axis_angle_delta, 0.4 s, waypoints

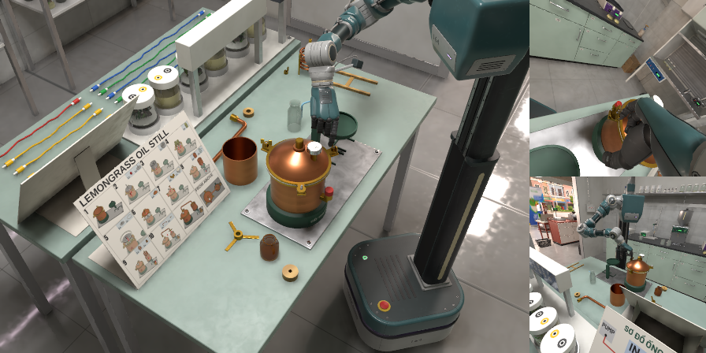R 353 -60 222, 0 0 -100, 9 100 0, 43, tips 15 7 125, 14 89 125, 6 43 74, -10 40 66, -21 39 60. Base. Camera 745 1028 1250, -13 -67 -73, -98 20 -1

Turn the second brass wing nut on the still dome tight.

position: -0.3 -0.4 0.0; rotation: -0.05 -0.84 -0.55 0.4; gripper: 3.5; thumb: 0.0 0.0 0.0; index: 0.4 -1.6 0.0; middle: 0.0 0.0 -0.1; ring: 0.0 0.0 0.0; little: 0.0 0.0 0.0
base: 0.0 0.0 0.0
